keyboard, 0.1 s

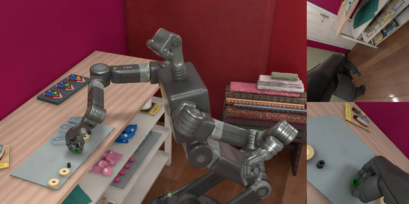R -359 1097 1448, 0 100 0, -97 0 23, 9, tips 15 29 124, 15 64 126, 7 43 74, -10 40 66, -21 39 60. L 343 1020 1138, -4 91 -41, 100 0 -10, 12, tips 15 -27 124, 16 -65 126, 7 -44 74, -10 -40 66, -21 -39 59. Base. Camera 1941, -1 51 86, 100 1 0

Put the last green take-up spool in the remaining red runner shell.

R> x9 thumb 0 3 0 index 0 -3 0 middle 0 0 -3 ring 0 0 -1 little 0 1 -2
